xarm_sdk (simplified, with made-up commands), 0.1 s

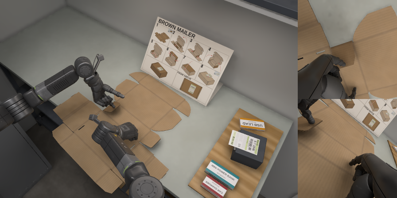R 532 15 862, 1 0 -100, 99 -10 1, 73, tips 14 -14 122, 15 105 123, 6 43 74, -10 40 66, -22 39 60. L 610 137 955, 26 -84 -47, 14 -45 88, 72, tips 15 12 123, 16 -106 123, 6 -43 74, -10 -40 66, -21 -39 60. Base. Camera 184 -390 1832, 48 38 -79, 64 -77 1
right.set_servo_cartesian([531.8, 15.3, 862.4, 179.7, -0.1, 84.0])
right.set_gripper_position(647)
right.move_thumb(14.2, -13.7, 122.4)
right.move_index(14.8, 105.3, 123.4)
right.move_middle(6.0, 43.5, 74.3)
right.move_ring(-9.8, 40.2, 66.3)
right.move_little(-21.5, 38.6, 59.9)
left.set_servo_cartesian([609.7, 136.6, 954.5, 118.1, 0.1, 17.1])
left.set_gripper_position(638)
left.move_thumb(15.1, 12.3, 123.0)
left.move_index(15.7, -106.2, 123.3)
left.move_middle(6.0, -43.4, 74.2)
left.move_ring(-9.7, -40.4, 66.2)
left.move_little(-21.5, -38.6, 59.9)
base.move(0.0, 0.0, 0.0)

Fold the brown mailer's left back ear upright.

right.set_servo_cartesian([530.7, 14.3, 855.3, 179.8, 0.1, 83.9])
right.set_gripper_position(617)
right.move_thumb(15.9, -10.8, 123.4)
right.move_index(15.8, 104.3, 123.4)
right.move_middle(6.0, 43.5, 74.2)
right.move_ring(-9.8, 40.2, 66.2)
right.move_little(-21.3, 38.6, 59.9)
left.set_servo_cartesian([608.7, 115.8, 927.6, 116.5, 0.0, 17.1])
left.set_gripper_position(635)
left.move_thumb(15.0, 12.0, 123.1)
left.move_index(15.2, -105.2, 123.6)
left.move_ring(-9.8, -40.4, 66.1)
left.move_little(-21.3, -38.6, 59.8)
base.move(0.2, 0.0, 0.0)
